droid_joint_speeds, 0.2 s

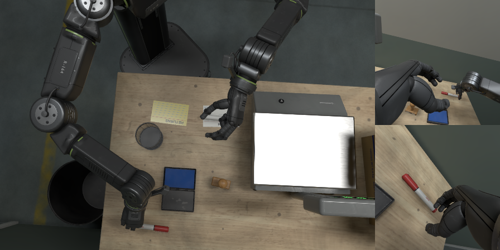R joints 71 66 -73 81 -132 81 -119, 553 -515 68, -17 -9 -98, 68 -73 -5, 34, tips 13 16 104, 17 62 105, 3 63 105, -10 63 102, -23 65 92. L joints 84 11 -67 90 -108 43 -106, 511 -203 312, -26 -80 -54, -91 38 -13, 36, tips 12 -15 104, 20 -63 105, 6 -63 105, -9 -34 56, -18 -33 50. Torso joints 744. Camera 565 -316 1052, -12 10 -99, 66 75 0

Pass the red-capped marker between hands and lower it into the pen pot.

[0.64, -0.69, -1.06, -1.10, 0.07, -0.09, -0.21, 0.57, 0.000, 0.000, 0.000, 0.000, 0.000, 0.000, 0.000, 0.000, 0.000, 0.000, 0.000, 0.000, 0.000, 0.000, 0.000, -0.01, -0.02, 0.03, -0.01, 0.01, -0.04, 0.03, 0.55, 0.000, 0.000, 0.000, 0.000, 0.000, 0.000, 0.000, 0.000, 0.000, 0.000, 0.000, 0.000, 0.000, 0.000, 0.000, 0.003]
